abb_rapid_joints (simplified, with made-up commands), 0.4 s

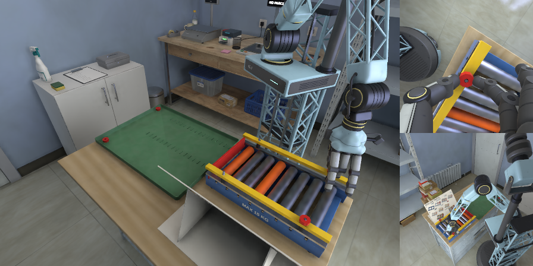R joints -73 36 4 116 -8 26 29, 213 576 128, 3 3 -100, 59 80 5, 21, tips 0 -23 175, 30 99 175, 0 21 177, -30 95 176. Torso joints 625. Base. Camera 860 931 715, -30 -74 -60, -93 38 0
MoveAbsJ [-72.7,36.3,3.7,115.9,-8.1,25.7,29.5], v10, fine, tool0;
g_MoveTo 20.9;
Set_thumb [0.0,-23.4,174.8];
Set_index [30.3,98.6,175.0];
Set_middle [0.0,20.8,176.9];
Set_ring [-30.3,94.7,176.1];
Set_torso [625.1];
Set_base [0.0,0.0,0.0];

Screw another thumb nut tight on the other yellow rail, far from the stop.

MoveAbsJ [-75.8,36.1,0.5,116.0,-5.7,25.4,37.2], v40, fine, tool0;
g_MoveTo 5.8;
Set_thumb [0.0,1.4,163.6];
Set_index [30.3,96.7,175.9];
Set_middle [0.0,-18.3,156.1];
Set_ring [-30.3,95.4,176.0];
Set_base [-0.1,0.1,0.0];
